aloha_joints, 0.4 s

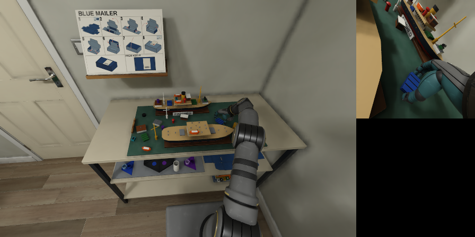R joints 23 59 -6 53 44 54 -78, 631 -174 24, 0 0 -100, 86 51 -1, 54, tips 13 6 105, 18 72 105, 3 72 105. Torso joints 468. Base. Head -5 44. Camera 22 151 645, 72 -6 -69, -8 -100 0
[0.406, 1.033, -0.100, 0.917, 0.770, 0.949, -1.363, 0.67, 0.013, 0.006, 0.105, 0.018, 0.072, 0.105, 0.003, 0.072, 0.105, 0.468, 0.000, 0.000, 0.000, -0.082, 0.760]

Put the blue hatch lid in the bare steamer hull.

[0.407, 1.032, -0.098, 0.922, 0.771, 0.944, -1.367, 0.42, 0.013, 0.008, 0.105, 0.018, 0.066, 0.105, 0.003, 0.066, 0.105, 0.468, 0.000, 0.000, 0.000, -0.083, 0.760]
